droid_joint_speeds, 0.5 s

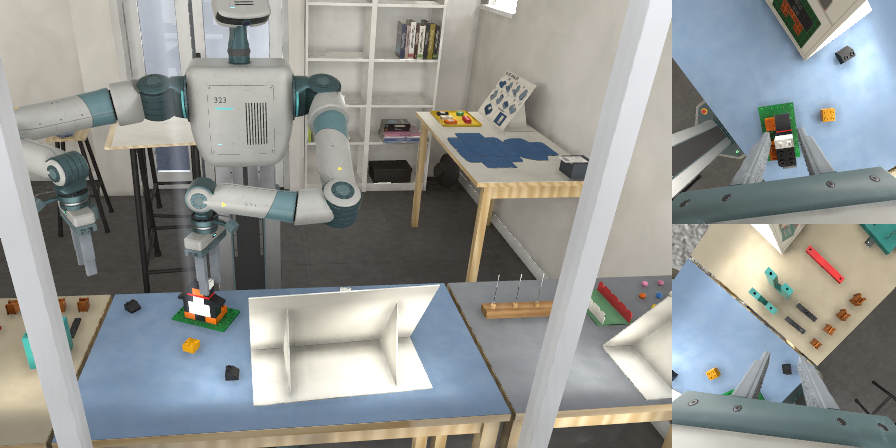R joints 68 74 -76 127 -99 88 -68, 445 -398 195, -1 0 -100, -86 -51 1, 52. L joints 66 4 -86 104 67 -97 161, 453 -101 122, 0 0 -100, 90 -44 0, 49. Torso joints 808. Base. Camera 1714 18 934, -88 15 -45, 15 99 3

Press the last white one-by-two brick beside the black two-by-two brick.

[0.00, 0.00, 0.00, 0.00, 0.00, 0.00, 0.00, 0.60, 0.11, 0.13, 0.08, 0.18, 0.13, -0.06, -0.21, 0.62, 0.000, 0.000, 0.000, 0.000]
